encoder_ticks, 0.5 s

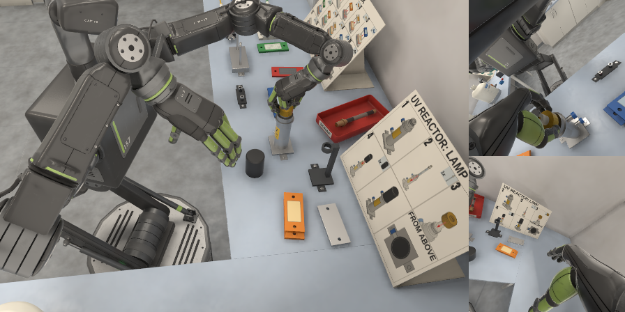R joints 142 46 -84 108 -75 103 -116, 359 -170 416, 0 0 -100, 100 0 0, 96, tips 15 -12 123, 21 106 124, 4 106 125, -13 107 122, -28 104 102. L joints 105 32 -103 64 133 -115 -126, 470 223 169, 0 -1 -100, 95 30 0, 30, tips 23 -25 124, 23 -69 125, 5 -71 125, -10 -43 56, -22 -42 51. Torso joints 306. Base. Camera 524 -583 937, -16 60 -78, 97 25 0
3663,2569,1096,3274,1200,3219,731,96,15,-12,123,21,106,124,4,106,125,-13,107,122,-28,104,102,3245,2412,874,2772,3565,740,619,30,23,-25,124,23,-69,125,5,-71,125,-10,-43,56,-22,-42,51,306,0,0,2048

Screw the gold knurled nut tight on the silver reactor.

3662,2569,1096,3273,1199,3218,730,96,15,-12,123,21,106,124,4,106,125,-13,107,122,-28,104,102,3244,2406,874,2765,3565,739,615,35,22,-21,124,24,-73,125,6,-75,125,-10,-42,56,-21,-41,51,306,0,0,2047
